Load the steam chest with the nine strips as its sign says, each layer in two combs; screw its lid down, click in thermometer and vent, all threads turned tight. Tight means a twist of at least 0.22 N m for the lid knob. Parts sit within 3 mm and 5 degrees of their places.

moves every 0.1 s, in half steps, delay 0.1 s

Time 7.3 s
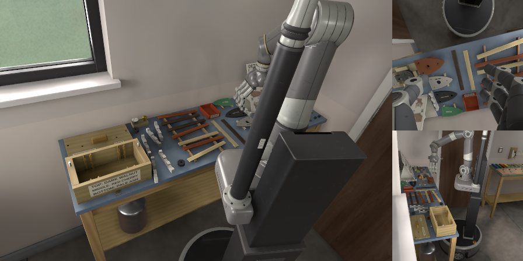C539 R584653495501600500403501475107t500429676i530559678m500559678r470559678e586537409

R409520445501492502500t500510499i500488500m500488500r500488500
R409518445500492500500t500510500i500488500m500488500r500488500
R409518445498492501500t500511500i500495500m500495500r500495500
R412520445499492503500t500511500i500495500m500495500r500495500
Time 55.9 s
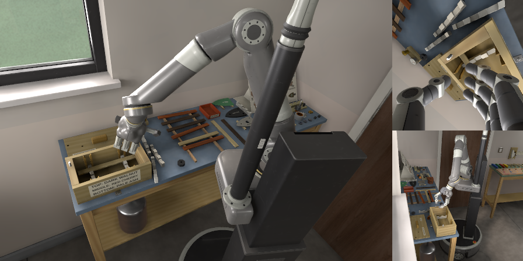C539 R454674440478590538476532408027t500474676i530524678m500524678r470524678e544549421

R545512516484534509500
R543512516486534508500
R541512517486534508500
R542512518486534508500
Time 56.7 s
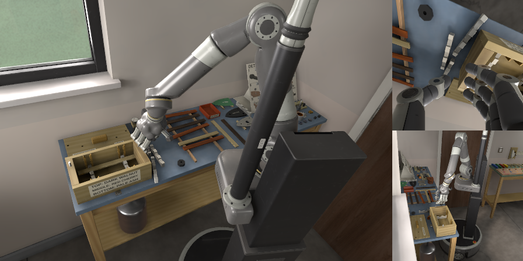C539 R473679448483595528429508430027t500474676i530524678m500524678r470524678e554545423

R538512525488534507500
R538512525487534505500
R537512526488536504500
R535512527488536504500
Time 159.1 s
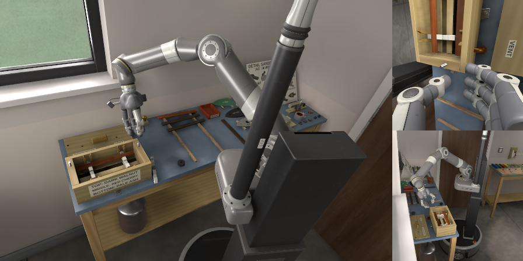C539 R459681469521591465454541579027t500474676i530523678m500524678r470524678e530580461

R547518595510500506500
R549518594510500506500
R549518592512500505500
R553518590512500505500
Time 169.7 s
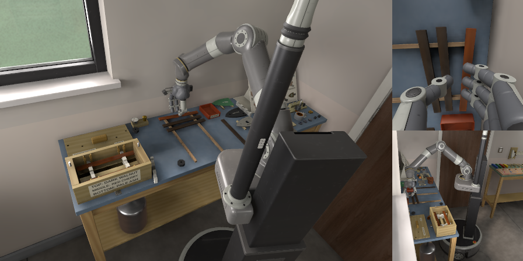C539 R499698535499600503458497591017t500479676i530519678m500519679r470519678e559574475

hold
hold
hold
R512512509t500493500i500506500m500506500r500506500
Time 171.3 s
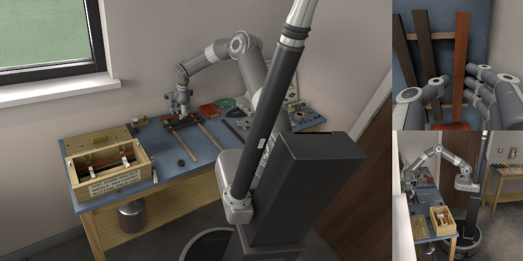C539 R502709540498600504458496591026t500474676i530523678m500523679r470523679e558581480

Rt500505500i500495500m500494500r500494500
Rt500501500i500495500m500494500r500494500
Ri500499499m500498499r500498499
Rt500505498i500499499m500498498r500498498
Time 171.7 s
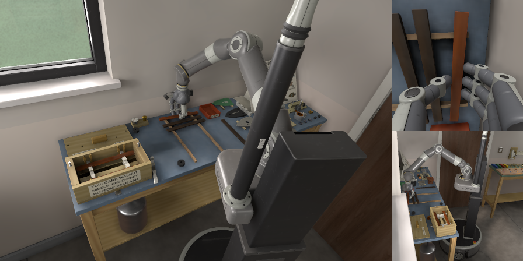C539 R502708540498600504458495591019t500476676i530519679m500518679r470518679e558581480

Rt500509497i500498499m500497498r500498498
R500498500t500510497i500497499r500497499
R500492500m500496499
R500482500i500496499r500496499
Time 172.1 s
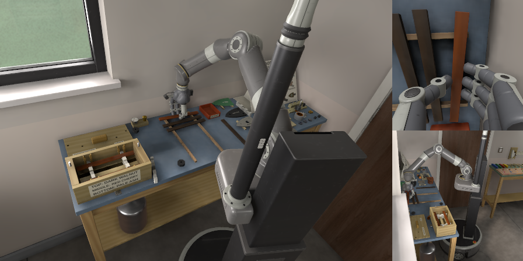C539 R502708540498600504458496591018t500478676i530519678m500519678r470518678e558581480

R500470500t500507497
R500462500m500495498
R500458500
R500460500
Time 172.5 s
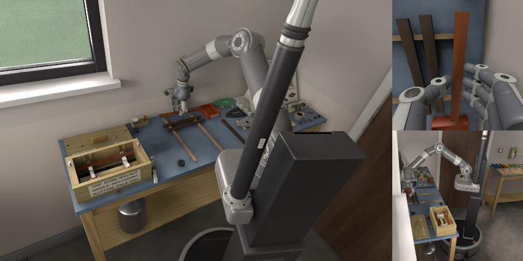C539 R502701540498600504458495591018t500478676i530519678m500519678r470519678e559578478

R500476500
R500492500
hold
hold
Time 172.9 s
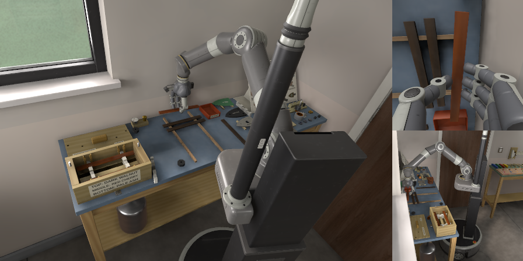C539 R502697540498600504458495591018t500478675i530519678m500519678r470518678e560576476

R493484492
R482468480
R459464458e491480480
R441470441500498500500
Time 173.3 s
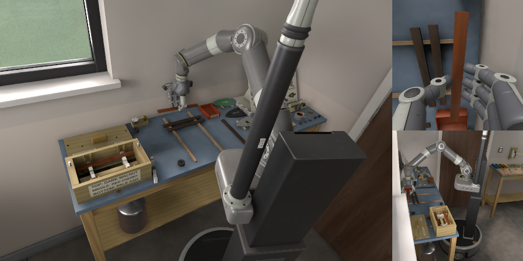C539 R499693537498600504458495591018t500478675i530519678m500519678r470518678e559574474

R432480428499496498500
R429482423
R433484418497498499500
R437486413498498501500
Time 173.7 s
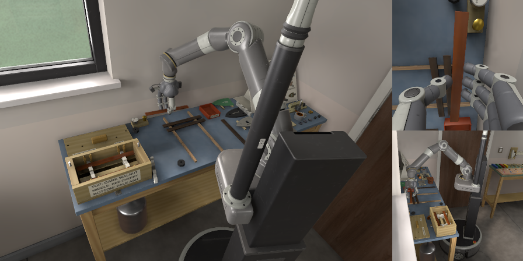C539 R484688521499600504456496590018t500478675i530519678m500519678r470518678e554570468

R443486411500498500500
R445486407500496500500
R446486409
R450488407497498499500
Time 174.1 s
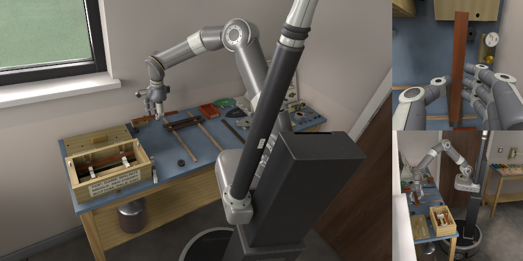C539 R470685499499600504454496589018t500478675i530519678m500519678r470518678e546565458

R450486407497498499500
R450488404
R452488403498498501500
R453486405498496501500
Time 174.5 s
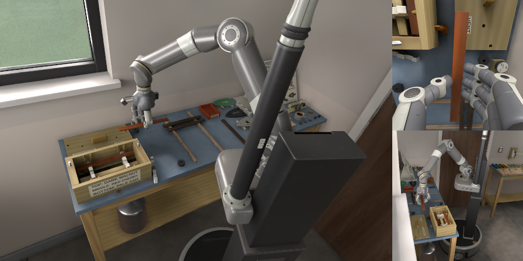C539 R460683481499600503453497588018t500478675i530519678m500519678r470518678e542563452

R453486405
R453488405500498500500e474502469
R453488405500498500500e473504471
R455488404
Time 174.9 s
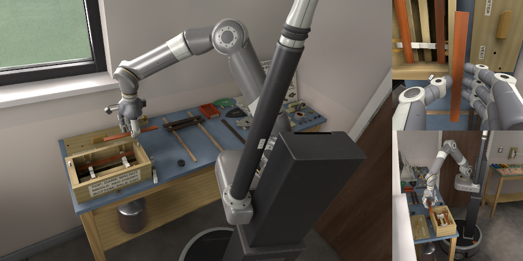C539 R450680460499600502451497587018t500478675i530519678m500519678r470518678e536562444

R455488404498498501500
R455490404497496499500
R455494408
R459500415500498500500
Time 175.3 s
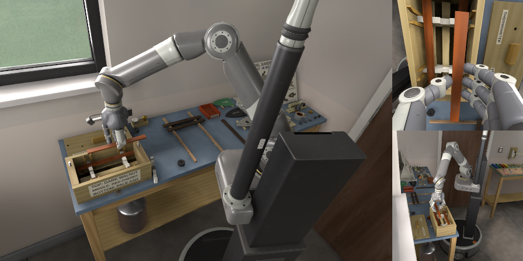C539 R440678438499600501450498586018t500478675i530519678m500519678r470518678e529564437

R470512436
R482520462
R493516483
hold
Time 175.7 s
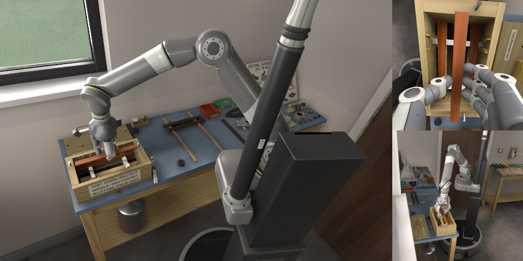C539 R434681426499600502449498586018t500478675i530519678m500519678r470518678e523567432

hold
hold
R500520500
R500540500
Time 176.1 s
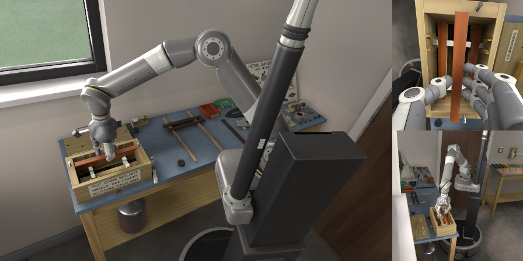C539 R434681426499600502449498586018t500478675i530519678m500519678r470518678e522567431

R500552500
R500554500
R500544500
R501530502500498500500
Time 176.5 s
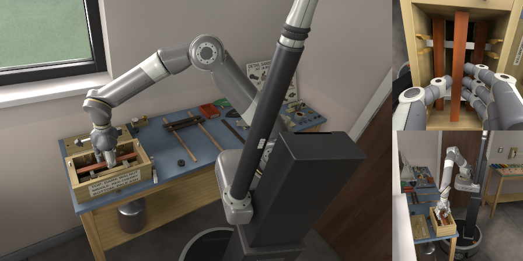C539 R433693426499600501449498586018t500478675i530519678m500519678r470518678e518573433

R501520502
R503516501
R502510499
R500502500
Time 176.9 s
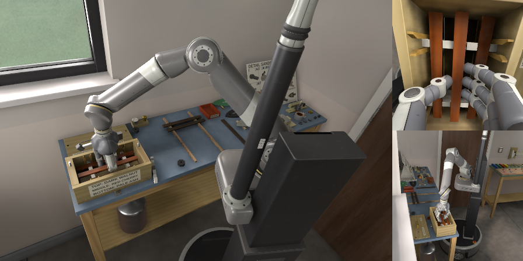C539 R434697426499600501448498586018t500478675i530519678m500519678r470518678e517574433

hold
hold
R500498500t500505499m500497500r500496499
Rt500502500i500499500m500499500r500499500
R500496500t500499500i500501500m500501500r500501500
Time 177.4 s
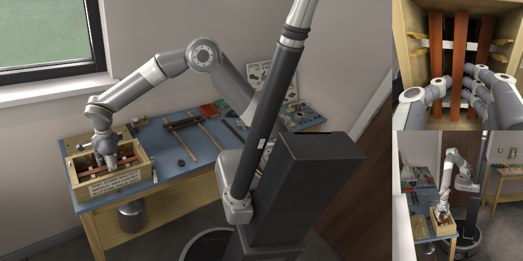C539 R433697426499600501448498586019t500477676i530519678m500519679r470518678e517574433

R500494500t500498500i500502500m500502500r500502500
R500494500i500503500m500503500r500503500
R500494500
R502492499i500502500m500503500r500503500
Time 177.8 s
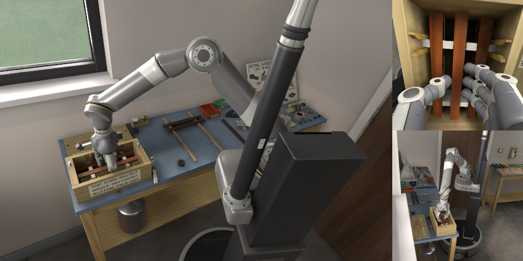C539 R433696426499600502448498586023t500475676i530522678m500521679r470521679e517574433

R502490499
hold
hold
hold
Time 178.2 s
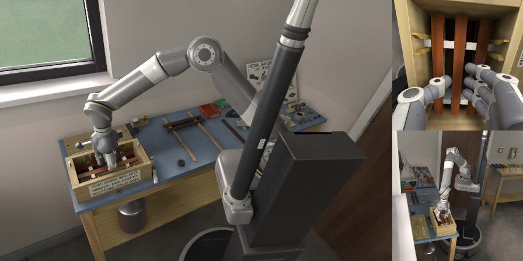C539 R434694426499600502448498586025t500475676i530523678m500523679r470523679e518573433

R501506502499502498500t500503499i500498499m500497499r500497499
R501510502497504499500t500510497i500494498m500493498r500494498
R500512500t500504499i500497499m500496499r500497499
R500510500t500511496i500494498m500494498r500494498
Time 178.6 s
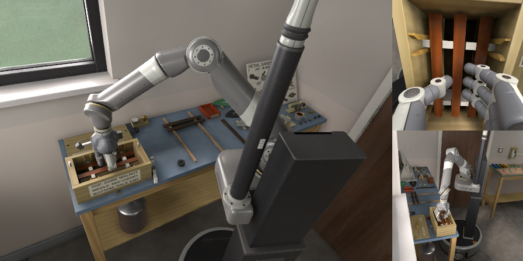C539 R433696426500600500450500587017t500480675i530520677m500520678r470520677e517574433

Rt500497502i500501501m500501501r500501501
Rt500496502
Rt500494502
Rt500495502
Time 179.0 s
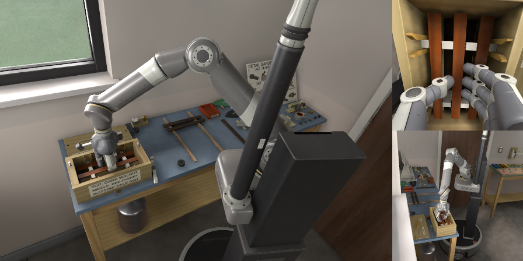C539 R433697426500600500450500587017t500480675i530519678m500519678r470519678e517574433

Rt500502501i500497500m500496500r500496500
Rt500504500i500496500m500495500r500495500
Rt500506500i500495500m500494500r500495500
Rt500501499i500495500m500499499r500499499
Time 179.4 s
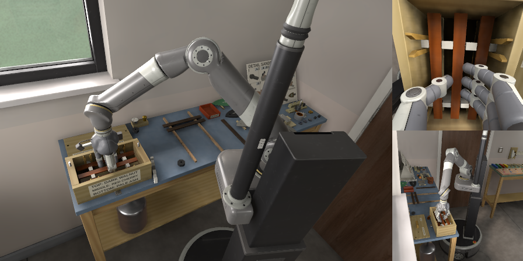C539 R433697426500600500450500587016t500479676i530518678m500517679r470517678e517574433

Rt500503499i500500499m500498499r500498499
Ri500500499
Ri500501500r500499500
R503502501
R504502503
R505502504
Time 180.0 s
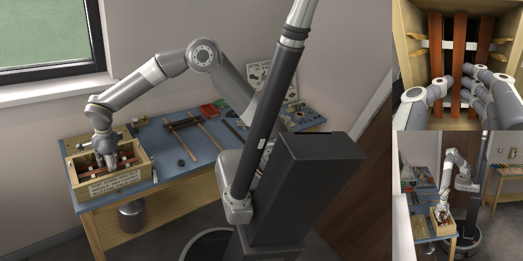C539 R434697426500600500450500587014t500480676i530518678m500517678r470517678e517574433

R506502503
Ri500499499
hold
hold
R500496500t500501500m500499500
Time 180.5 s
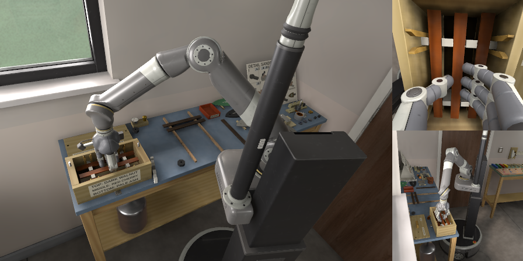C539 R434697427500600500450500587014t500480676i530517678m500517678r470517678e517574434

R500490500t500501500i500500501m500499500r500499500
R500486500t500498500i500502501m500502500r500502500
R500486500t500495500i500505501m500506500r500506500
Rt500496500i500504500
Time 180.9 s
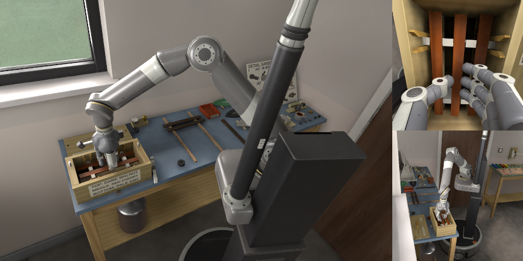C539 R434695427500600500450500587014t500480676i530518678m500517678r470517678e518573434

R500496500m500504500r500504500
hold
hold
R500478500e508494507
R500456500e515484503
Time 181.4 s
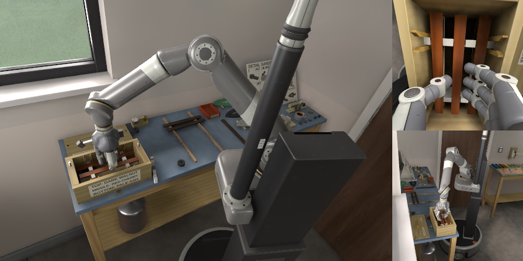C539 R434694427500600500450500587023t500476676i530521678m500522678r470522678e518572433

R503440501
R511438503499502498500
R543456516499506498500
R579480528500512500500
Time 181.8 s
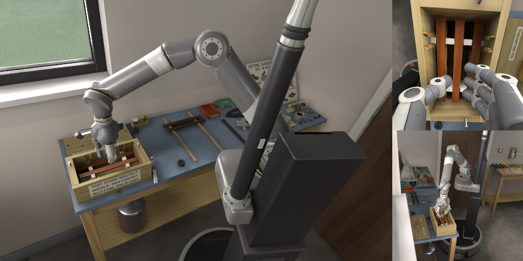C539 R435682427500600500450500587023t500476676i530521678m500522678r470522678e523567433

R598490534500516500500
R602490534500516500500
R600492534499514498500
R600496534499514498500
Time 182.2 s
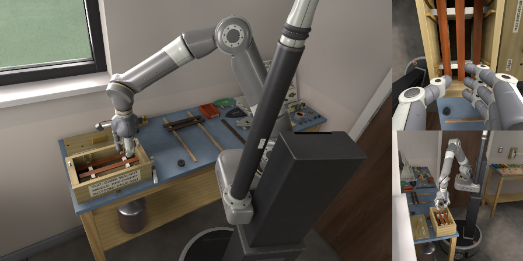C539 R454679434499600500460499592023t500476676i530521678m500522678r470522678e538556433

R600506534499516498500
R595520533499516498500
R576544527499512498500
R553564519501508497500
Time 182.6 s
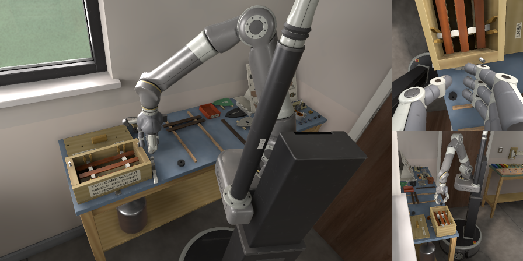C539 R476681441499600500470500596023t500476676i530521678m500522678r470522678e552548431

R528564510
R510552501500502500500
R502528499
hold
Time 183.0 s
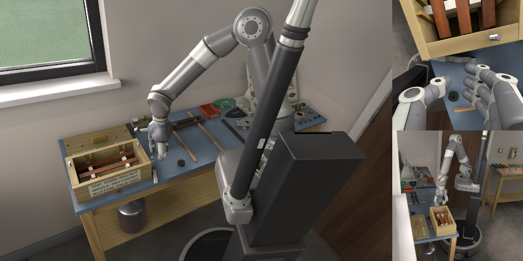C539 R484694444500600500475500597023t500476676i530521678m500522678r470522678e548551435

hold
hold
hold
R500516500
